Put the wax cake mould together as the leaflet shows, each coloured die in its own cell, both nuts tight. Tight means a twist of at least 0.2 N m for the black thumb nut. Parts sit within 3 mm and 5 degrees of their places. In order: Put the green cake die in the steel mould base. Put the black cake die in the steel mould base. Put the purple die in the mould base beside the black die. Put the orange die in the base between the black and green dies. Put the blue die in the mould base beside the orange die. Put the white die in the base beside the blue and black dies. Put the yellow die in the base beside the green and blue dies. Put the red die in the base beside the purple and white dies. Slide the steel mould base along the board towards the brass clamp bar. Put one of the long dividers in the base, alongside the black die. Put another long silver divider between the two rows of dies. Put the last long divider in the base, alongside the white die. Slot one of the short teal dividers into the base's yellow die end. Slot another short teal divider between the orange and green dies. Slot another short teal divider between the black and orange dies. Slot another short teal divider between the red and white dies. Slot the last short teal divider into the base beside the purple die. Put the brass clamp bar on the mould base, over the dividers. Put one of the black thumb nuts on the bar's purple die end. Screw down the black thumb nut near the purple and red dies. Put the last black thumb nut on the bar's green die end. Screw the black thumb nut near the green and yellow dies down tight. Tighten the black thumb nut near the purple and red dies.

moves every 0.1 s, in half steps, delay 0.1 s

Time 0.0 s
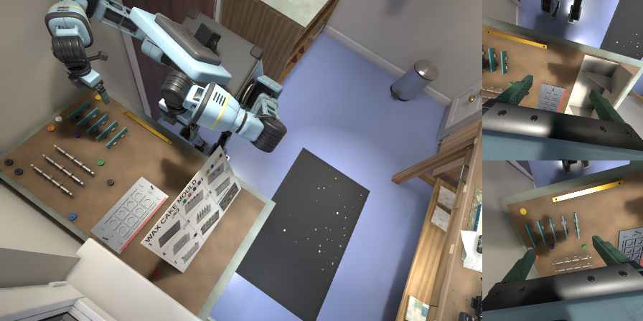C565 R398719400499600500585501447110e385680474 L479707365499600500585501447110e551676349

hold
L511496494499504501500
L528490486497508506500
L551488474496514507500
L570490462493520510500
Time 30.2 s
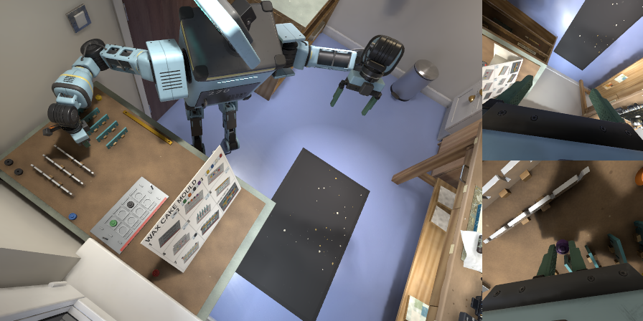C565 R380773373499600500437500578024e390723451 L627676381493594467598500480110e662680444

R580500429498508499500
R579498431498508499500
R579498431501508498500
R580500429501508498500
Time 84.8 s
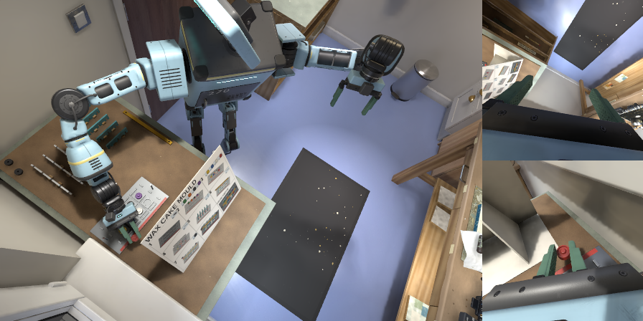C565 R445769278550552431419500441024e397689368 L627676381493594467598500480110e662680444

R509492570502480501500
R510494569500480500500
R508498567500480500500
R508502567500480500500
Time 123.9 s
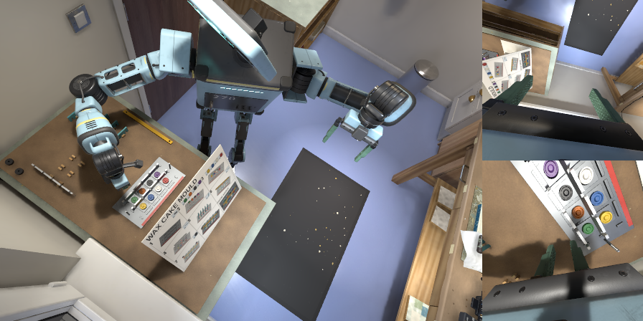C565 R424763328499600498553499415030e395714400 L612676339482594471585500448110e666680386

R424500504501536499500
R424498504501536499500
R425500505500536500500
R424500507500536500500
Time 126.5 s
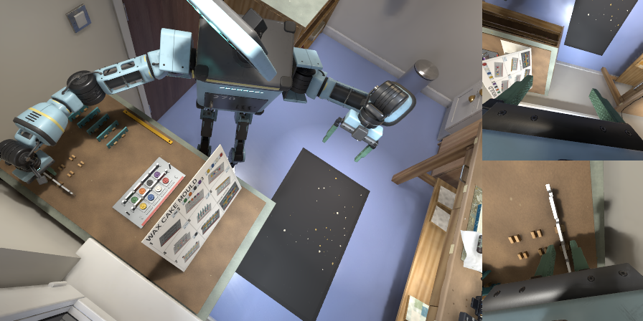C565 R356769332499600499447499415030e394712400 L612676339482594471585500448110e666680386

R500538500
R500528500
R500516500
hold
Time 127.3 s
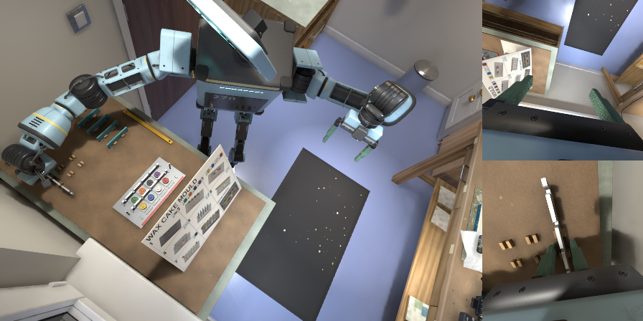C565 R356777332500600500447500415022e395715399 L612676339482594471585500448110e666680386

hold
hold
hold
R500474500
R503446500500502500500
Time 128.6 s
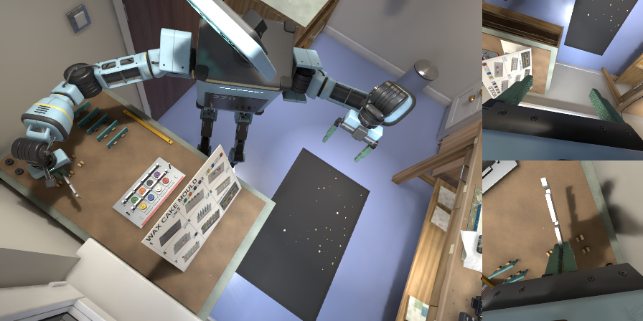C565 R378755330500600500422500437006e391708406 L612676339482594471585500448110e666680386

R583500489501536499500
R583500489500538500500
R582500490500538500500
R583500492501536499500e509508481
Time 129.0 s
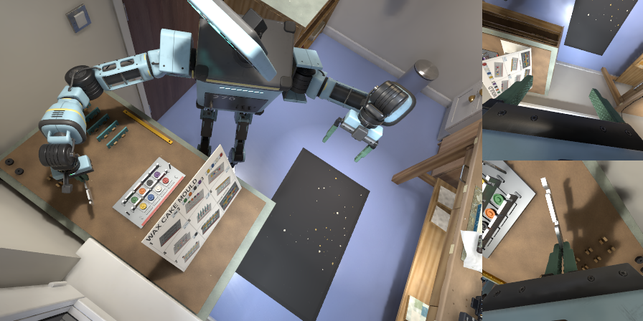C565 R396755328500600500408500461006e392710404 L612676339482594471585500448110e666680386

R583500492501536499500
R583500489500536500500
R583502489500536500500
R582498490500536500500
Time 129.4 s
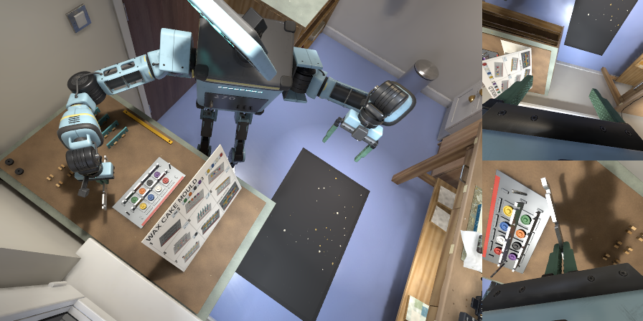C565 R414755326500600500401500487006e395713399 L612676339482594471585500448110e666680386

R582498490501536499500
R583500492501536499500
R583504492501536501500e523506459
R583506489501538501500e525502458
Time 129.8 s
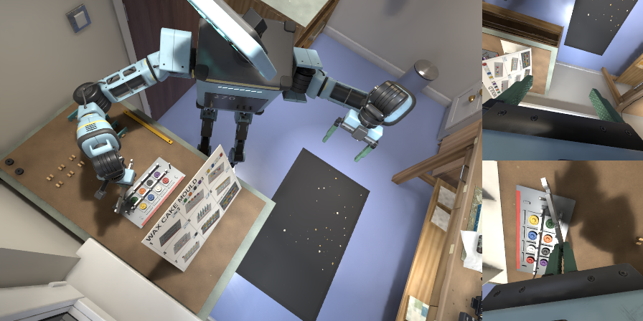C565 R433755324500600500401500514006e400717391 L612676339482594471585500448110e666680386

R583510489500538500500e529504459
R582520490500536500500e529506462
R575538492500532500500e531516466
R563552493501528499500
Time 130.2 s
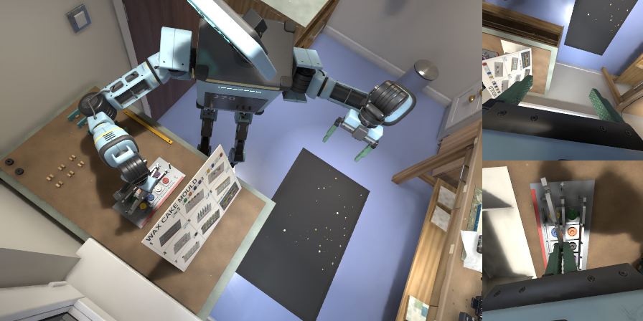C565 R453759321499600500410499544006e408719380 L612677339482594471585500448110e666680386

R541550494501518499500
R515542498500508500500
R503524500
R500506500
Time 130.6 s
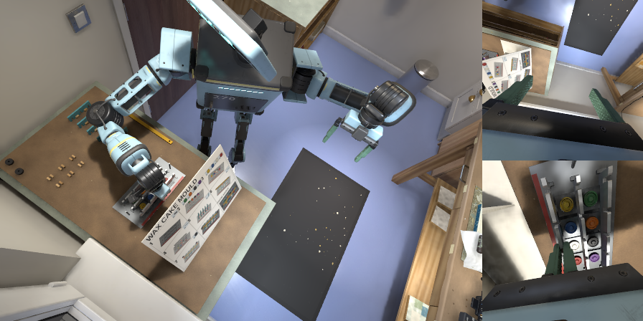C565 R460768320500600501416500554006e411724379 L612676339482594471585500448110e666680386

hold
hold
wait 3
R501502501
R501506501500502500500
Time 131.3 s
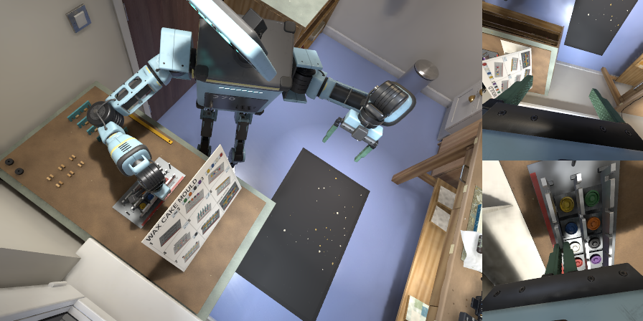C565 R460769320500600501416500554006e411724379 L612676339482594471585500448110e666680386

R502510504
R502510504
R502510504
R501510501
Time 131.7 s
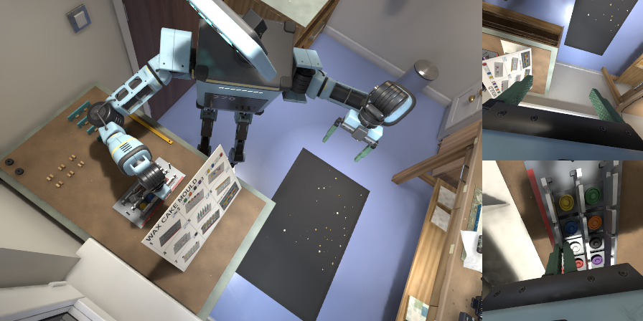C565 R461771321500600501416500554006e411725379 L612676339482594471585500448110e666680386

R500510500
R497506497
R495502493
R497504494499500501500
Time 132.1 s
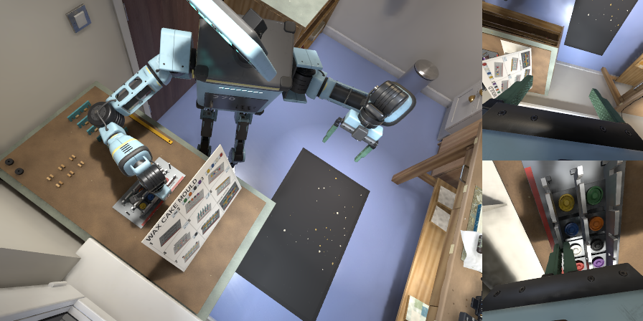C565 R461773321500600501416500554006e411725379 L612676339482594471585500448110e666680386

R500506500497500503500
R501506501497500503500
hold
hold
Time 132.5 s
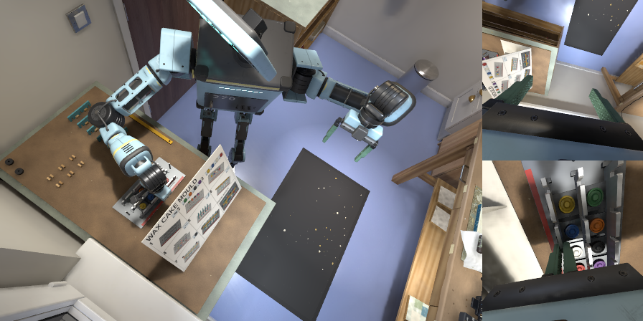C565 R460774320498600499416499554006e411726379 L612676339482594471585500448110e666680386

hold
hold
hold
R500502500500500500512
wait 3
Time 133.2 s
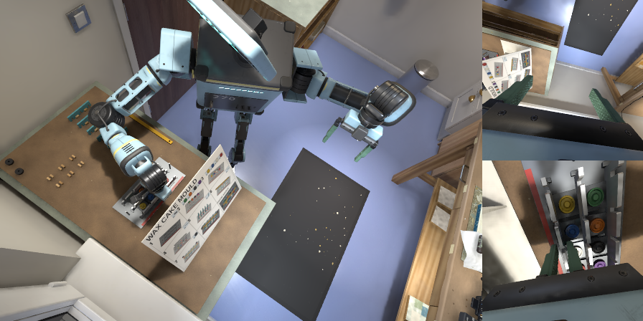C565 R461774320498600499416499554018e411726379 L612676339482594471585500448110e666680386

R499486501
R496464504
R480454519500500500518
R456462546
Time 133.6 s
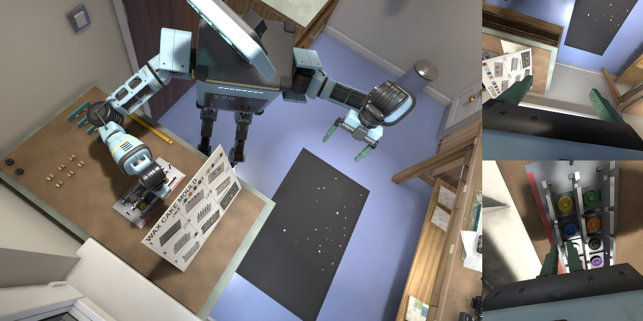C565 R460769321498600499416499554018e411725379 L612676339482594471585500448110e666680386

R437476567501500499500
R429486576
R427492575
R427496575
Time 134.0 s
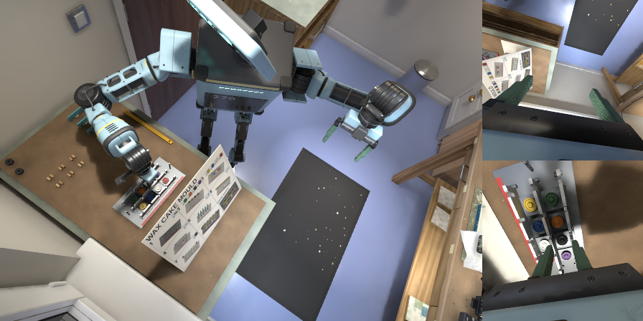C565 R446764336499600499416499554036e399719393 L612676339482594471585500448110e666680386

R429498576
R429500576501500499500
R427500575
R427500575
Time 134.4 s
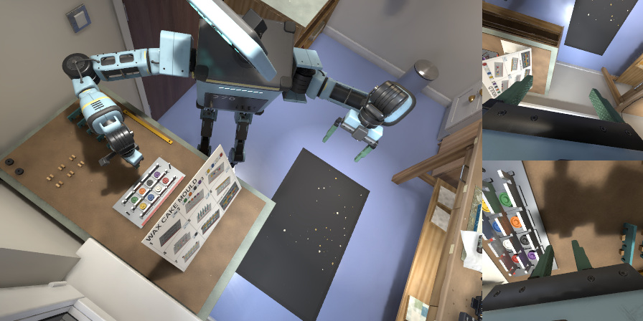C565 R430764352499600500416500554036e389706414 L612676339482594471585500448110e666680386

R429502576
R429504573
R430508572e513424579
R433512569e516436569
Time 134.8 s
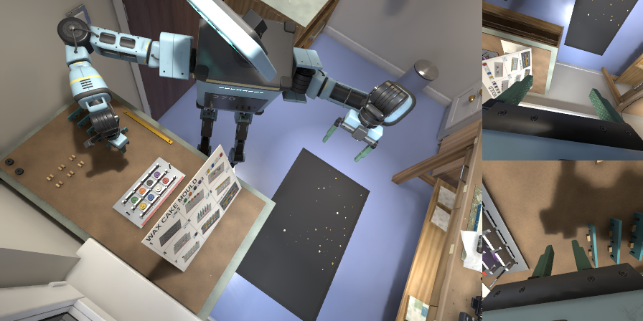C565 R414765368500600500416500554036e387687435 L612676339482594471585500448110e666680386

R445516555e515454549
R462520539
R481520521501500499500
hold
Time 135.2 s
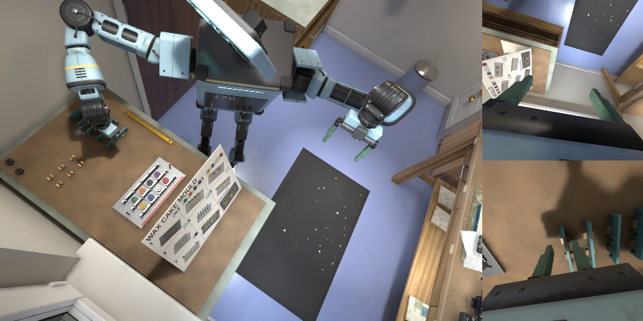C565 R404769379500600500416500554036e391677446 L612677339482594471585500448110e666680386

hold
R500500500
hold
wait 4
R504516504499498501500
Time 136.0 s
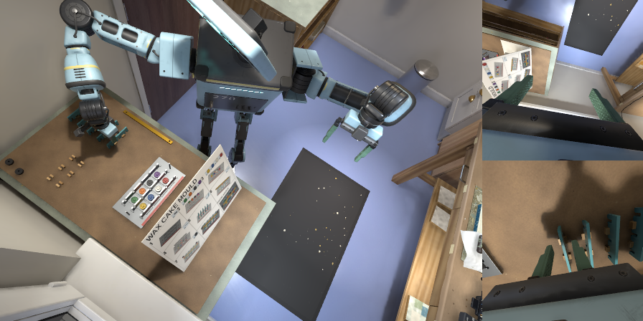C565 R403769380500600500416500554036e391676446 L612676339482594471585500448110e666680386

R508532510
R505536507500498500500
R500530503
R499516501
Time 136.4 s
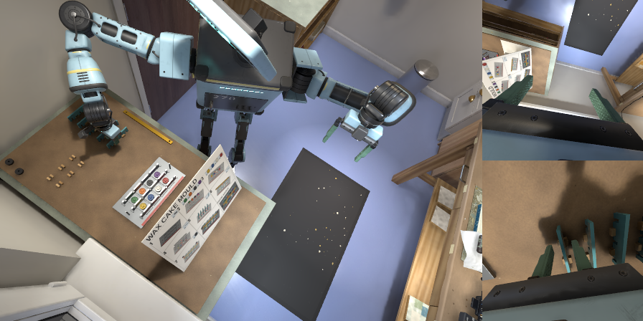C565 R404775381500600500415500553036e390677444 L612676339482594471585500448110e666680386

R500504500
hold
R500500500500500500464
R500500500
hold
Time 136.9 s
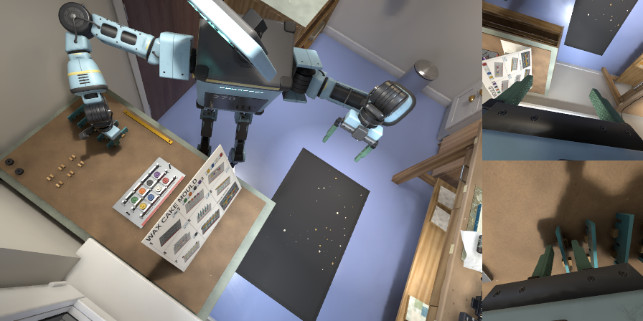C565 R404777381500600500415500553031e390678444 L612676339482594471585500448110e666680386

hold
hold
hold
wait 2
R501474499
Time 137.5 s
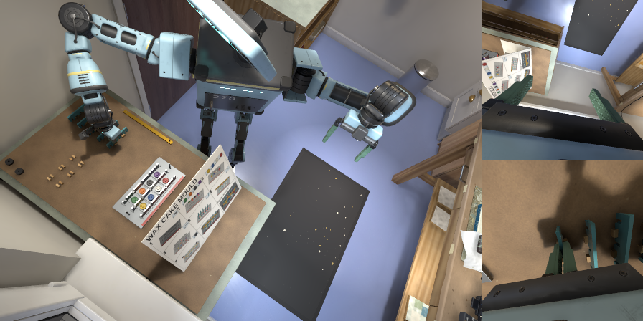C565 R404777381500600500415500553005e390678444 L612676339482594471585500448110e666680386

R501446496500502500500
R509430481500512500500
R518430462500524500500
R521448449500534500500
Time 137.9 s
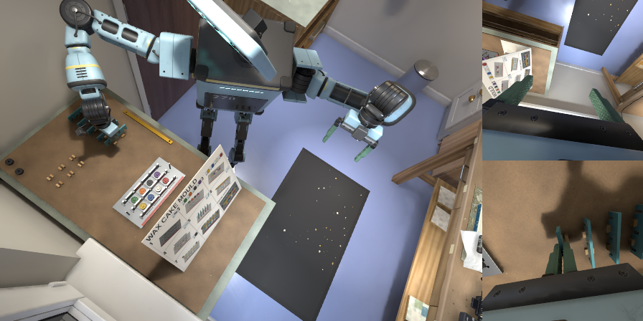C565 R405767379500600500417500556005e391675446 L612676339482594471585500448110e666680386

R523470442501536499500
R524484441501536499500
R525492442500538500500
R524498444500538500500
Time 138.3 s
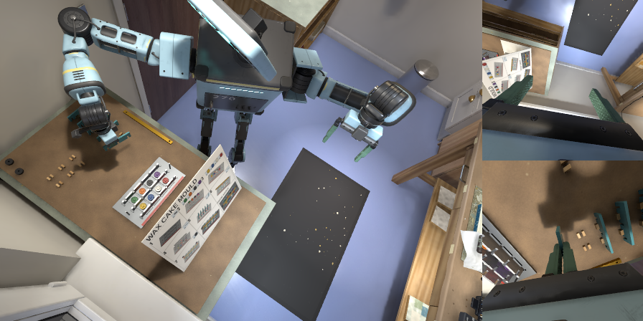C565 R410759367500600500435500576005e388682438 L612676339482594471585500448110e666680386

R524500444500538500500
R523500442500536500500
R524500441500536500500
R525500442500538500500
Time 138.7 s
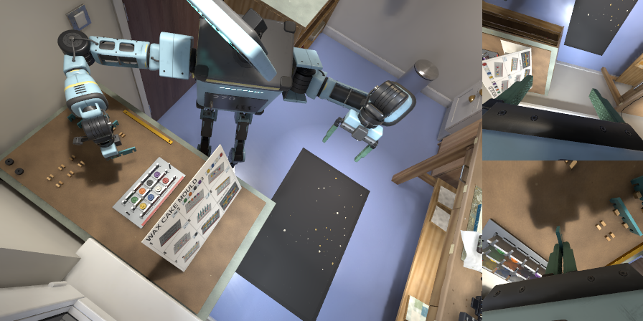C565 R415758355500600500459500591005e387695426 L612676339482594471585500448110e666680386

R524500444500538500500e512548438
R524500444500536500500
R524500441499536501500
R525500442500538500500
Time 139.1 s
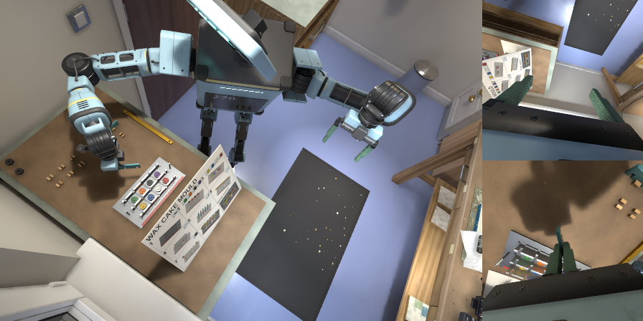C565 R421758342500600500486500599005e389707413 L612676339482594471585500448110e666680386

R524498444500538500500
R524500444500536500500
R524502444500536500500
R524502441500536500500
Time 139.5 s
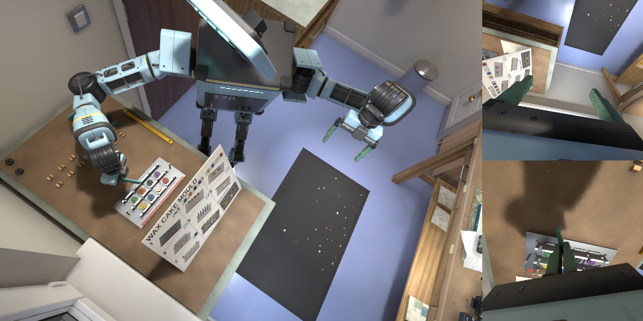C565 R426758329500600500515500599005e395714399 L612676339482594471585500448110e666680386

R523504442499536501500
R523510445499536501500
R521514449500534500500
R516520461500524500500
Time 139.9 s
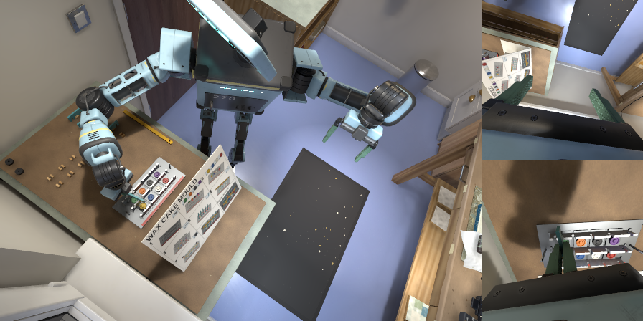C565 R431760316500600500542500591005e403719387 L612676339482594471585500448110e666680386

R510522474499516499500
R505516488
hold
hold
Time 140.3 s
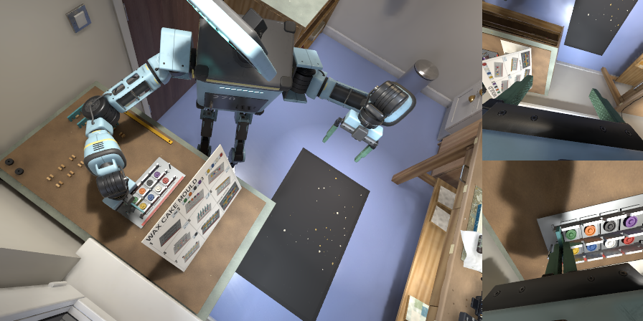C565 R434764310500600500554500584005e407721382 L612676339482594471585500448110e666680386

hold
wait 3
R499502501500502503500
R499506501
R499508501500500503500
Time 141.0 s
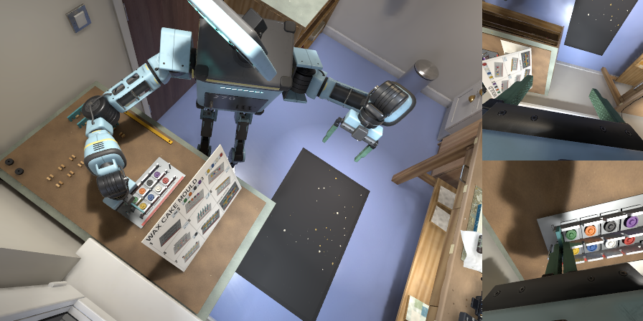C565 R434764310500600500554500584005e407721382 L612676339482594471585500448110e666680386

R497510500
R500512500
R500512500
R500510500
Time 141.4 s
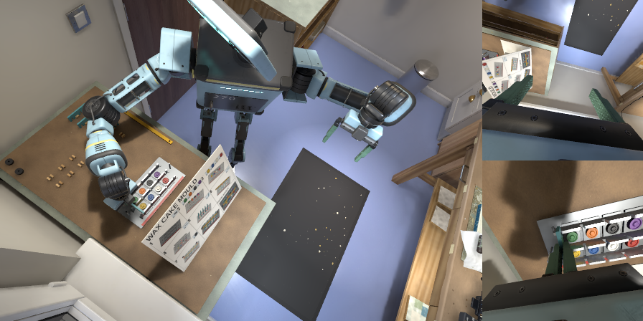C565 R433766311498600500554501584005e407722382 L612676339482594471585500448110e666680386

R500510500
R500512500
R500512500
R500512500
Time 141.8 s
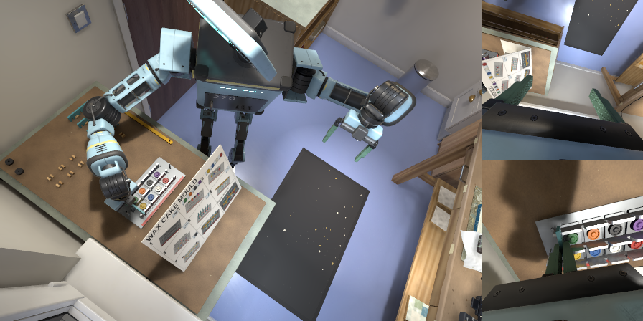C565 R433769311498600500554501584005e407723383 L612676339482594471585500448110e666680386

R500510500
R500510500
R500510500
R500512500
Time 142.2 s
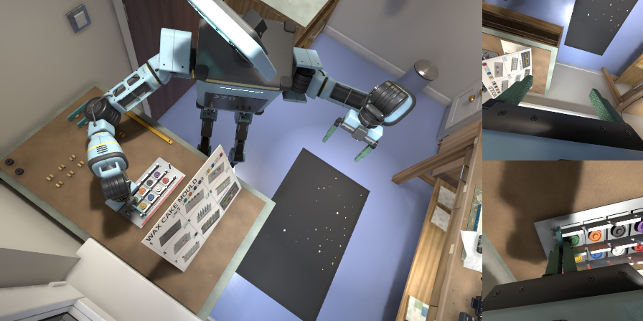C565 R433771311498600500554501584005e408724383 L612676339482594471585500448110e666680386

R500512500
R500510500
hold
R500502500
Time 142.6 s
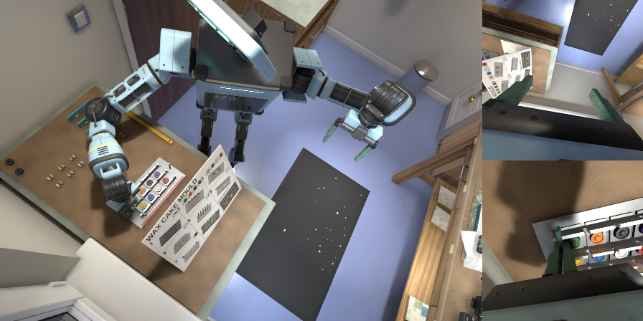C565 R433774311498600500554501584005e408725383 L612676339482594471585500448110e666680386

hold
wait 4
R500500500500502500513
hold
hold
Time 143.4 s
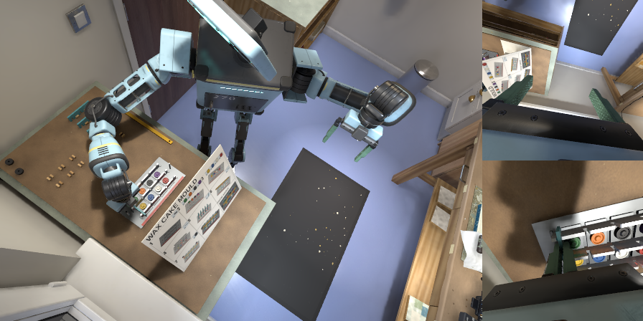C565 R433774311499600500554501584006e408725383 L612676339482594471585500448110e666680386

hold
R500486503500498500500
R496462507500496500500
R486452528500484500518
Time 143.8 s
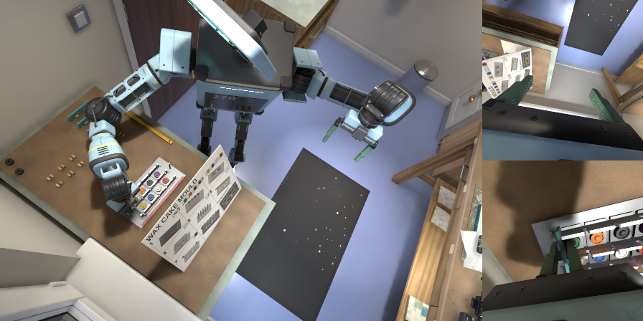C565 R433772311498600500554501584018e407723384 L612676339482594471585500448110e666680386

R468462563500464500500
R455476589500448500500
R450486597501444499500
R448492599503444500500
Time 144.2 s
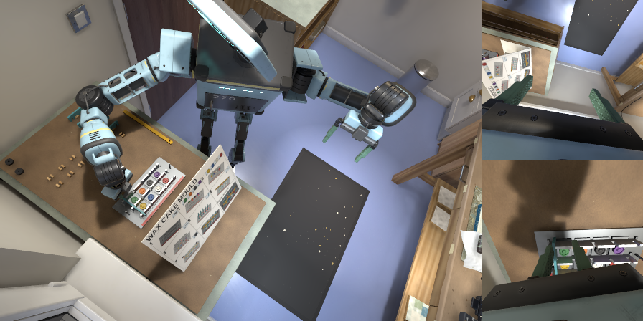C565 R427765323498600499532501595036e399719394 L612677339482594471585500448110e666680386

R450496597503442500500
R451498599501442499500
R451500599500444500500
R450500597500444500500
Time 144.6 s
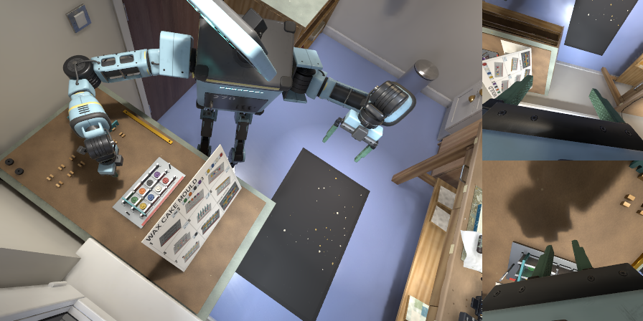C565 R416764344499600500489500599036e389705417 L612677339482594471585500448110e666680386

R450500597501442499500e500400592
R448500596501442499500e512406589
R448502596500444500500e521414581
R450506595500444500500
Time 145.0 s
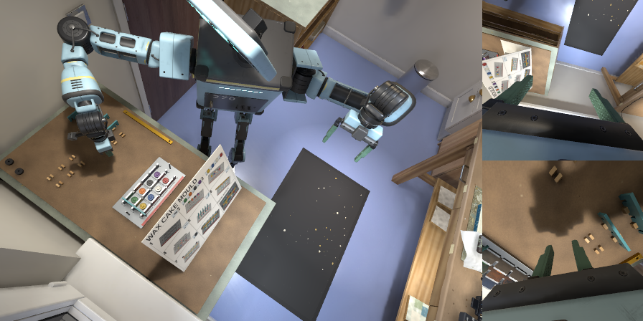C565 R405764366499600500448500586036e388684437 L612677339482594471585500448110e666680386

R452512592500446500500
R460518577500456500500
R473522551500470500500
R484518526503482500500
